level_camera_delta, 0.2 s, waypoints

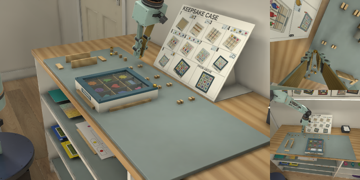R 17 479 1426, -21 95 25, -72 2 -69, 13. Base. Camera 546, 0 43 91, 100 0 0

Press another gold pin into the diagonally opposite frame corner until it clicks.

R486488489503530496487
